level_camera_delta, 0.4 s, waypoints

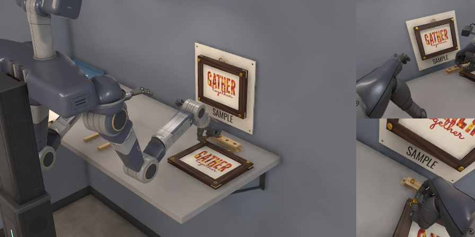R 84 1014 1771, -11 98 18, 74 -4 68, 3, tips 18 34 106, 18 58 108, 6 45 63, -10 43 56, -22 42 51. L -176 931 1870, 71 70 0, -59 59 -54, 96, tips 15 36 106, 21 -129 107, 4 -130 108, -12 -131 104, -31 -125 83. Base. Camera 1964, -1 46 89, 100 3 0

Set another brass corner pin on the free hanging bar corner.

R500506499500500500497t500502498i501495497m500500500r500500500l501499501 L500500500t500501499i500500500m500500500l500501501 B500500500
